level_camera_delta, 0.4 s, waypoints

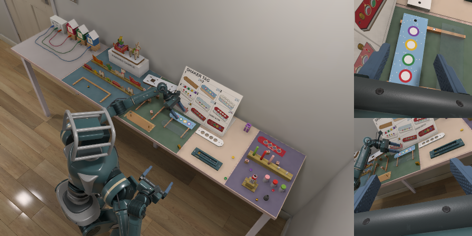R 18 1216 640, 44 29 85, 82 27 -51, 110. L 136 1455 1227, 60 68 -41, -57 0 -82, 70. Base. Camera 1518, 6 77 63, 100 -8 0

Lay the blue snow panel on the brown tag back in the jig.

R500500500 L509516496500499499500
